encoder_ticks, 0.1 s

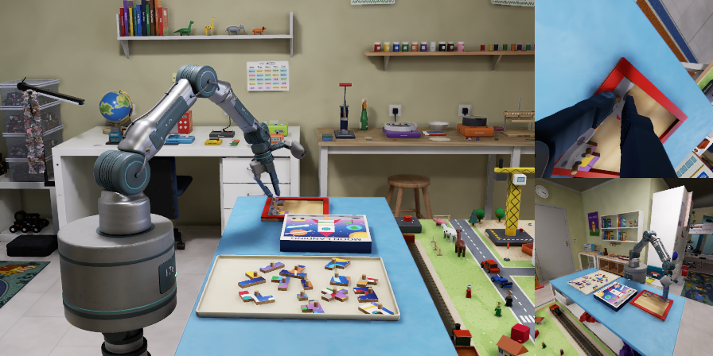R joints -62 48 83 -17 36 137, 396 599 851, 26 13 -96, 85 44 30, 15. Torso joints 137. Base. Camera 753 -1665 1475, -16 96 -24, 99 17 -1
1342,2591,2994,1856,2456,3609,15,137,0,0,2048

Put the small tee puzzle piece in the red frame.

1362,2545,3041,1863,2452,3585,15,137,0,0,2048
